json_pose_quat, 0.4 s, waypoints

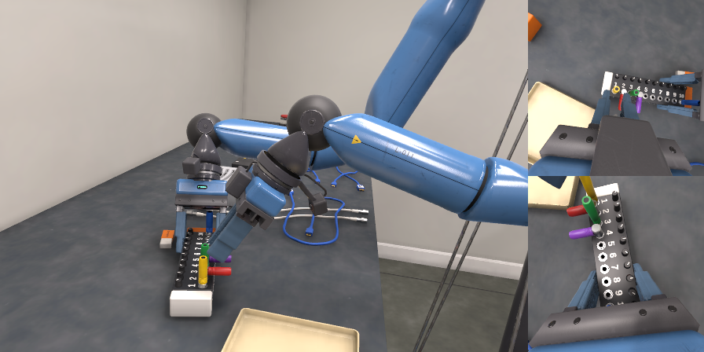R 540 -296 29, 19 48 -86, 93 -36 0, 60. L 552 -156 103, 51 -20 -84, -36 -93 0, 23. Camera 733 334 375, -43 -85 -30, -90 43 6
{"right": {"position": [0.540, -0.296, 0.029], "rotation": [0.149, -0.794, -0.545, -0.222], "gripper": 0.060}, "left": {"position": [0.552, -0.156, 0.103], "rotation": [0.053, 0.942, -0.175, 0.281], "gripper": 0.023}}

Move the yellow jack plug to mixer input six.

{"right": {"position": [0.540, -0.289, 0.007], "rotation": [0.150, -0.794, -0.545, -0.223], "gripper": 0.048}, "left": {"position": [0.571, -0.163, 0.084], "rotation": [0.053, 0.943, -0.175, 0.278]}}
